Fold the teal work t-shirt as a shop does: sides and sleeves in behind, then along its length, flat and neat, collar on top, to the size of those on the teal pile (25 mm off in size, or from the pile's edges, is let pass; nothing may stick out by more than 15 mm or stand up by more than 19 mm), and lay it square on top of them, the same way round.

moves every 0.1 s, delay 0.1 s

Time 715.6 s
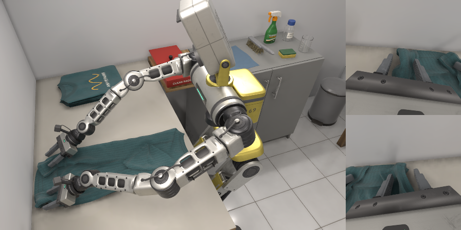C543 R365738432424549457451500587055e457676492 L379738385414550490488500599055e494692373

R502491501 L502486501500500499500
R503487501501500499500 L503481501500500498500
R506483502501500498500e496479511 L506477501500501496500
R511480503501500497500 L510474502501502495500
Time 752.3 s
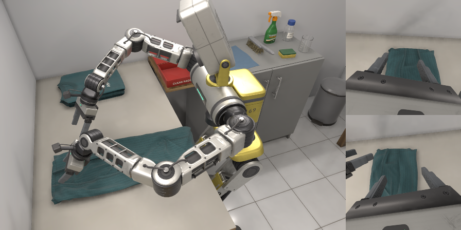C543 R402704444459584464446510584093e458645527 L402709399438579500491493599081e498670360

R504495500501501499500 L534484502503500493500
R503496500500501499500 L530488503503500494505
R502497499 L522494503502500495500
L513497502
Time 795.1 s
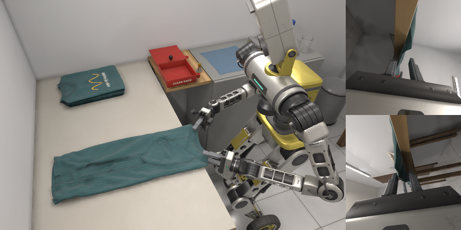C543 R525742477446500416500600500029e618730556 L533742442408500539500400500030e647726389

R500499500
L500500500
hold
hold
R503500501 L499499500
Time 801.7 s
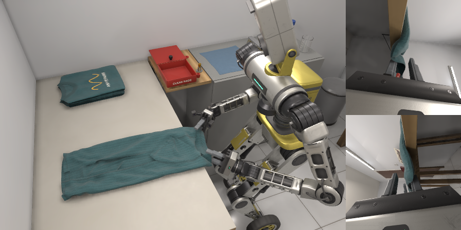C543 R526741476447487416484599495030e620732547 L535741443409487539516401505030e642726385

R495500496502500494500 L492500497502500494500
R496500497502500493500 L494500498502500493500
R498500498502500494500 L495500499502500494500
hold
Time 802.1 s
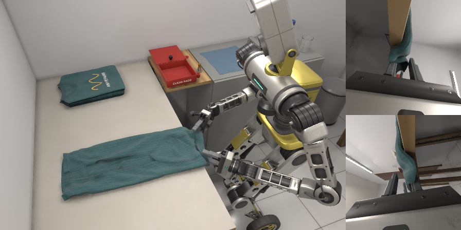C543 R524741474446494416493600497030e617732552 L532741442408494540507400502029e643726386

R499500500501500499500 L497500498500499499500
hold
hold
hold
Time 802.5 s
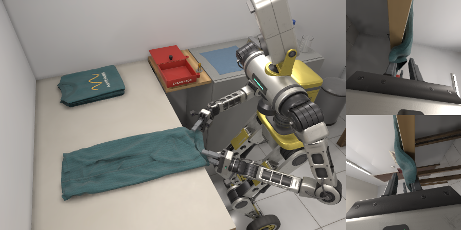C543 R524741474446496416495600499030e617732553 L531741442408496539505400501029e644726387

hold
R501500501 L500500499
R503499502500500499500 L502499500500500500500
R504498503 L506498501500500499500
R506498504500500499497 L509498502
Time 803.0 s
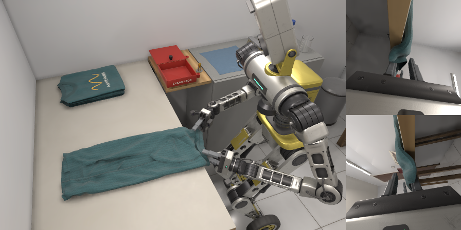C543 R525740475446497416496600499030e618731554 L533740442408497539504400501030e645726387

R507499505500500498500 L511499503500500499500
R507500506501500498495 L512500503500500498494
R507501506 L512500503
R506501505500500499496 L511501503501500499496
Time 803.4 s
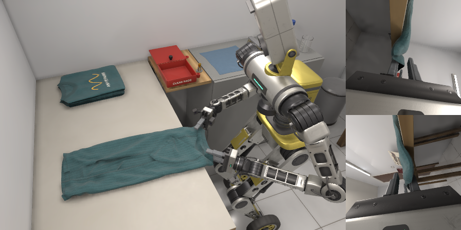C543 R528740477446499416498600500024e620728556 L538740443408499539502400501024e650724387

R505502504500500498500 L510502502501500499500
R505502504500500499496 L508502502500500499496
R504502503 L506502502500500499500
R502502502 L504502501
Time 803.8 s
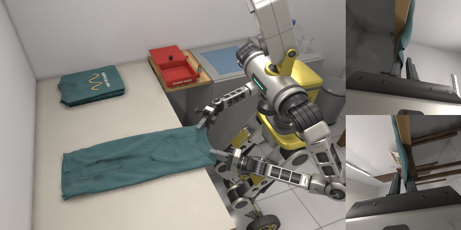C543 R530741479446499416499600500016e623727557 L542741444408500539500400500016e652722387

hold
R500501500500500499500
L500501500
hold
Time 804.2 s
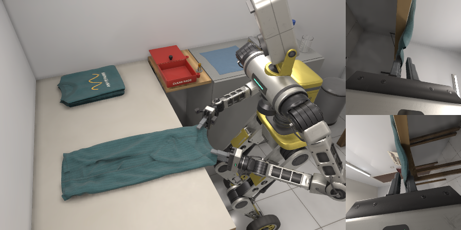C543 R530741479446500416500600500016e623727557 L542741444408500539500400500016e652722387

hold
R500500500500500502500 L500500500500501501503
R501500500499500504506 L500501500499502503506
R501502500498500507500 L501502500498503507500
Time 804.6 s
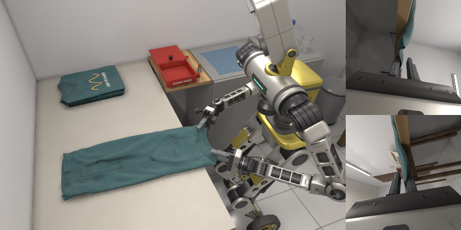C543 R530741479446498416497600499022e624727555 L542741444409498541502400501022e651722385

R501504500497500511505 L501503500496504510505
R501505500496500514500 L501504500495506512500
R501505501495500515504 L501504501495506514504
R501505501495500515500 L501505501494506515500e475501487
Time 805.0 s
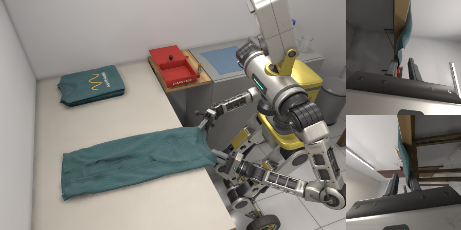C543 R531743479448482417478597493031e625730544 L542743444414485548521402506031e641721377

R501505500495500515504 L501506501494505515504e474501488
R501506499495500516500 L501506500494504515500e476502492
R500507500495500516500 L501507500493504515500e478503496
R500507500495500515500 L500507500493504515500e478505499
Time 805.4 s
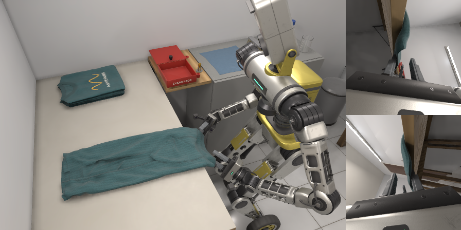C543 R531746479454464419455588486035e620734537 L543746444423471556543411513035e631722374

R500508499496500515504 L499507500493503515504e478506501
R500508499496500516500 L499508501494502515500e478506503
R499508499495500516500 L499509500494501516500e478507505
R498509499495499515500 L499509500494501516500e478507506
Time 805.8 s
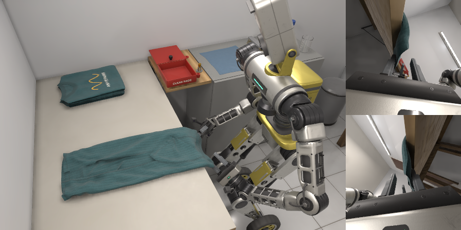C543 R531750479465448422435574480039e610738532 L543749444433459562564426520039e621725375

R498508499495499515500e468508501 L498509500495500515500e477507507
R498507499496500514500e469506502 L497508499496500514500e478506508
R498507499497501512500 L497507499496500512500e480505508
R498505499498500508500 L498505500497500509500e485503506
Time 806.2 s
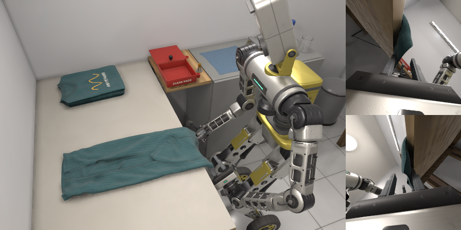C543 R530753479477437426421557476039e597741531 L542753444443450565578443524039e611727379

R499503499499500505500 L499503500498500505500e490502503
L499500500499500502500
R499498499 L498497500e495497497
R499495498500499500500 L497493499e494495494
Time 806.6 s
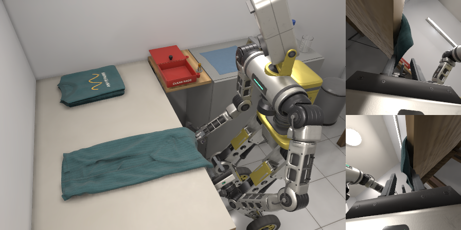C543 R530753478480435427419553476039e594741531 L541753444446448566581447525039e608727379

R499493497e502500504 L497491499e496494493
R498491497500500500500e503500506 L496489500e496494492
R498491497e504500506 L496488500e496494492
R498491497e503500506 L495488499e498494493
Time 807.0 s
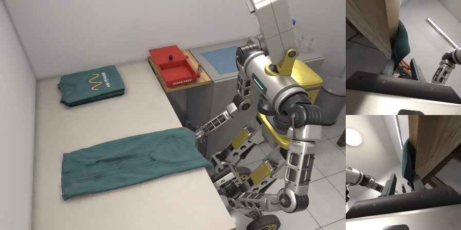C543 R529750477480435426419553475039e595741533 L539748444446448566581447525039e606724375

R498490497e502499506 L495488499e499495494
R499491497e502499506 L496488499
R499493497e501500505 L497490500
R499495498e501500503 L497493499
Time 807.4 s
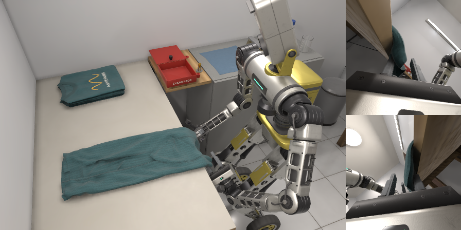C543 R528746476480435426419553475039e596741535 L538743444446448566581447525039e606722373

R499496499 L498496500
L499498500
L500499500
hold
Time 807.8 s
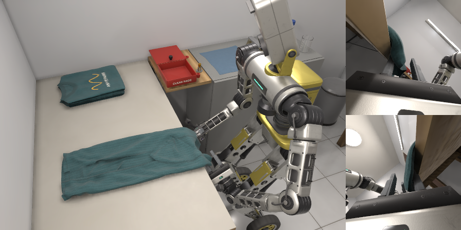C543 R528745475480435426419553475039e596741535 L537742444446448566581447525039e606721372

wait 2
R500499499500500498500 L500500500501500498500
R500498499501500495500 L499499500502500496500
R500497500503500491500 L499498499503499491500
R499497500504500487500 L498498499504499487500
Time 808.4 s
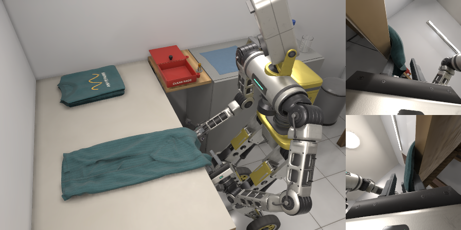C543 R528744475475439425423560476039e599740537 L537742443442451564577440524039e608721371

R499496500505500485500 L497497499506500485500
R499495500505500483500 L497497499507499483500
R498495500505500483500 L497497499507498482500
R498496499506500483500 L497497499506498483500
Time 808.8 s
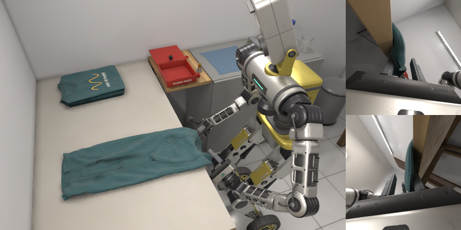C543 R527742475462452421441578481039e609737542 L536740443429461559559421518039e612718368

R498496499506500483500 L496498499507498483500
R498496500505500483500 L496498498507498483500
R497497499505500482500 L496498498507497484500
R497498499506500482500 L496499499507496483500
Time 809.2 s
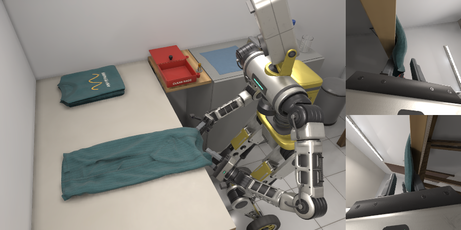C543 R526740474451471418464593489039e614734550 L534740442419475553536407511039e616715365

R497497499506500483500 L496499499506496483500
R496497499505500483500 L496499498506495484500
R496498499505500484500 L496499498506495485500
R497499500505500486500 L496499499505496486500
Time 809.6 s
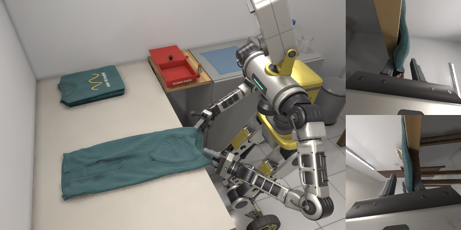C543 R525739474447491416489599497039e610729564 L532739442411492545511401503039e620714364

R497499500503501490500 L497500499503497490500
R498500500502501494500 L499500500502498494500
hold
hold
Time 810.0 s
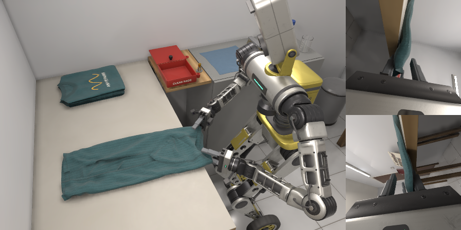C543 R524739474445500416500600500039e604727571 L531739442410500543500400500039e622714364

R500500500500500500500
hold
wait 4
R500500501500500500497 L501500499500500500497
R500501501 L502501498500499500489
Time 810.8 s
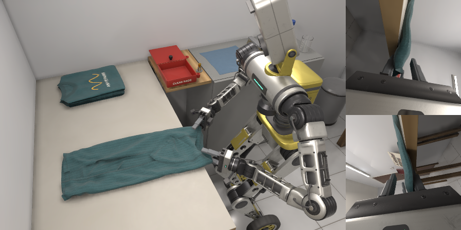C543 R524739474445500416500600500036e604727571 L531739442410500543500400500037e622714364

R501502502500500500492 L503503497
R501503502500500500484 L504503497500500500492
R501503503 L504503497
R501504503500500500492 L504504498500500500490
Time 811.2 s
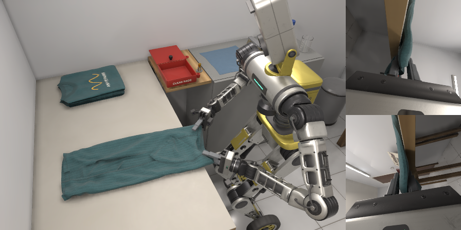C543 R524740475445500416500600500020e605727570 L533740440409500542500400500020e623713364

R501504502 L503504498500500500490
R500504501500500500494 L502504498500500500495
R500505501500500500494 L501505499500500500495
R500504500 L500505500
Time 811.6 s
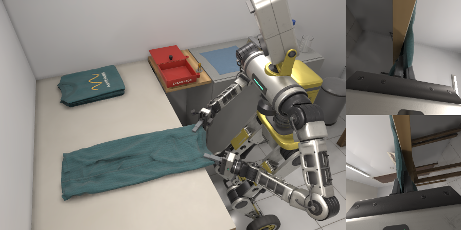C543 R524742476445500416500600500005e607727569 L534742440409500542500400500004e623713364

hold
R500501500
L500500500500500500490
R500500500
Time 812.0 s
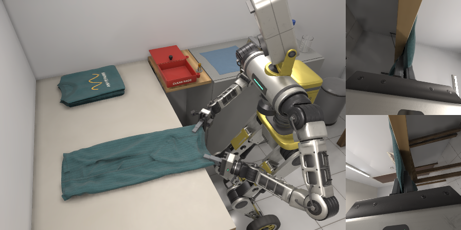C543 R525743476446500416500600500005e607727569 L534743440409500542500400500003e623713364

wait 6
R500500500500500499500 L500500500500500499500
R500500500500500498500 L500500500500500498500
R500499500501500496500 L500500500501500496500
R500499500502500495500 L500499499502500495500
